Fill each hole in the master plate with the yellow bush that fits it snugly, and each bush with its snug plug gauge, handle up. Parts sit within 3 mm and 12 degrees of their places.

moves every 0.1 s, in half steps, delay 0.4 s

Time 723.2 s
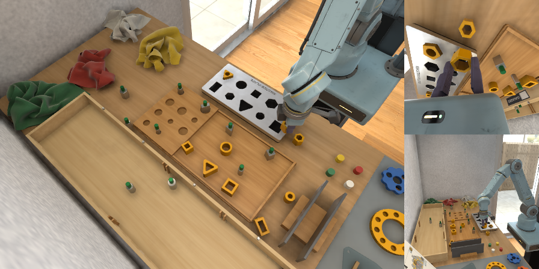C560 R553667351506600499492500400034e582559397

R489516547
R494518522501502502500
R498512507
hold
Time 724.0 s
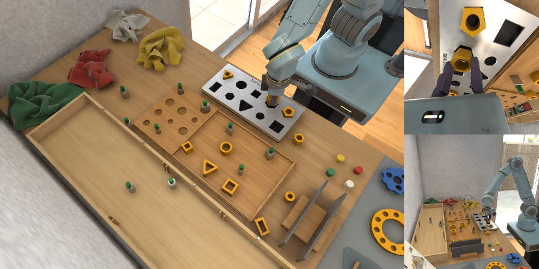C560 R547671376506600499481500402034e580555409

R499506498
R499510498503500500500
R500510500
R502510499501502502500
R500512500
R500512500
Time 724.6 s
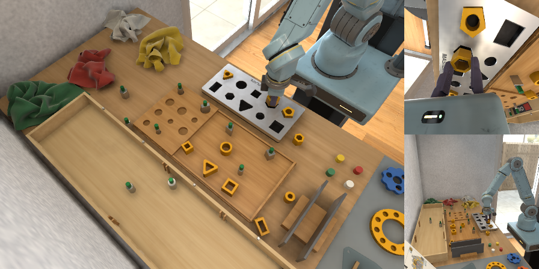C560 R547672376506600499481500402034e580556409

R500516500
R500520500
R500514500
R500508500
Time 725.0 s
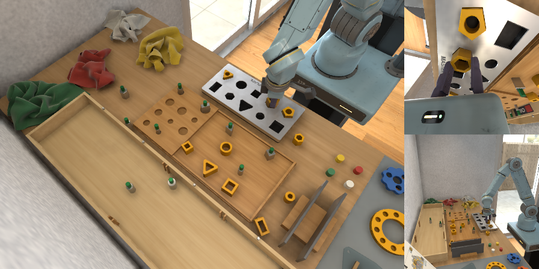C560 R547674376505600500481501402034e579556407

R499504498
hold
hold
R500502497500500500514
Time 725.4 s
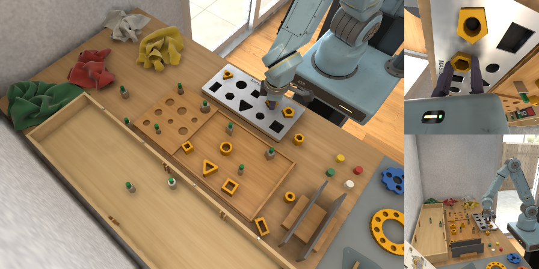C560 R547677376505600500480501402034e577558405

R499502496500500500508
hold
hold
hold
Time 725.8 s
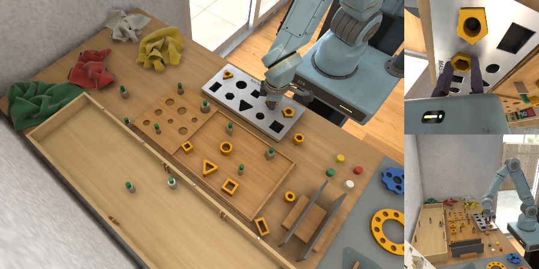C560 R547677376506600500480502402034e576558405

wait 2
R502486496
R506472488498496501500
R520472464498488501500
R534480436500482503492
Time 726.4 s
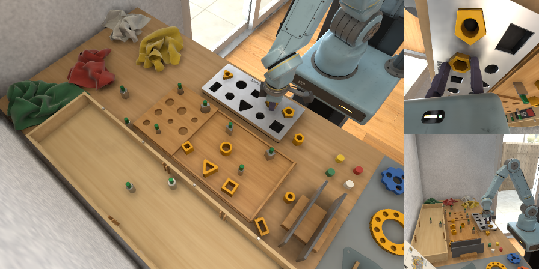C560 R547678375506600500480502402042e576558405

R546490416501476504500
R551496407499474506500
R548500409498474504500
R544502417500476503500
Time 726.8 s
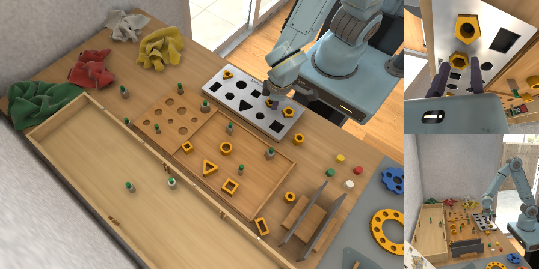C560 R549673371505600500485501401042e580556405

R529508447500486503500
R516514472498494501500
R504510492
R500504497
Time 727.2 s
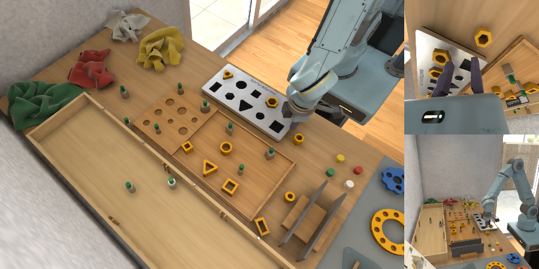C560 R560672352501600500504500400034e585558396

hold
hold
hold
R502508499
